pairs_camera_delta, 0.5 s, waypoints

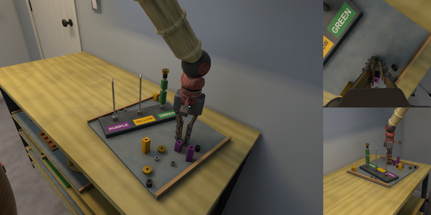R 76 107 694, -7 83 55, 96 21 -18, 12. Base. Camera 496, 8 -83 -54

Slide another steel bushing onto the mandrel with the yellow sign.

position x=-6 y=-30 z=-12 rotation rx=-0.1 ry=-0.3 rz=+0.0 grip=-3 | base forward=+0 left=+0 turn_left=+0.0
